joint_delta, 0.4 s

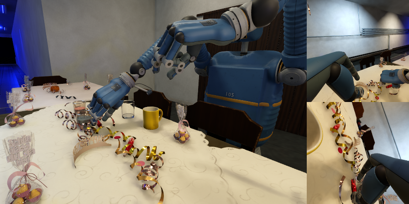R joints 131 -16 -10 83 15 1 -38, 913 -264 38, 28 -49 -83, 90 44 5, 30, tips 27 36 198, 27 113 200, 11 70 119, -18 64 106. L joints 151 0 -3 90 -95 39 108, 818 98 299, 15 -56 -81, -91 24 -33, 15, tips 27 -46 198, 28 -104 200, 11 -70 120, -19 -65 107. Torso joints 33. Camera 1219 521 340, -62 -74 -25, -77 64 0

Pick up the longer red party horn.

R490499500501500511502501t500500500i500500500m500500499r500500500 Lt500500501i500499500m500500500r500500500
